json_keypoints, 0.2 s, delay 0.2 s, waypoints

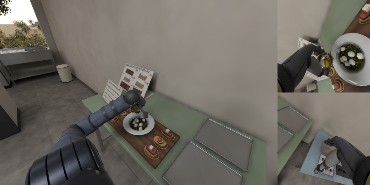R 501 -260 313, 0 0 -100, 100 0 0, 96, tips 15 -12 123, 21 106 124, 4 106 125, -13 107 122, -28 104 102. L 451 522 164, -5 51 -86, -100 -9 0, 51, tips 15 -13 124, 24 -79 125, 6 -78 126, -10 -43 56, -22 -41 51. Base. Camera 107 70 619, 54 67 -51, 78 -63 0
{"right": {"points": [500.9, -260.2, 433.0, 442.6, -260.2, 313.1, 558.6, -260.3, 312.9], "thumb": [15.0, -12.1, 123.1], "index": [21.1, 105.7, 124.2], "middle": [4.0, 106.3, 125.3], "ring": [-12.5, 106.7, 121.6], "little": [-28.1, 104.4, 102.2]}, "left": {"points": [456.9, 460.4, 267.0, 416.1, 518.5, 163.9, 486.4, 525.0, 164.0], "thumb": [15.1, -13.0, 124.4], "index": [24.4, -79.0, 125.2], "middle": [5.9, -78.2, 125.5], "ring": [-10.4, -43.1, 55.7], "little": [-21.9, -41.4, 50.9]}, "base": [0.0, 0.0, 0.000]}

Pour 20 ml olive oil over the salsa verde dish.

{"right": {"points": [500.7, -260.7, 433.0, 442.5, -260.7, 313.1, 558.5, -260.8, 312.9], "thumb": [14.9, -12.0, 123.1]}, "left": {"points": [456.3, 467.5, 273.0, 423.3, 519.7, 166.3, 479.4, 524.9, 166.4], "thumb": [18.0, -47.9, 115.3], "index": [21.9, -60.6, 121.3], "middle": [5.5, -61.5, 121.1], "ring": [-10.7, -43.5, 55.5], "little": [-21.5, -41.3, 50.9]}, "base": [0.1, 0.1, 0.001]}
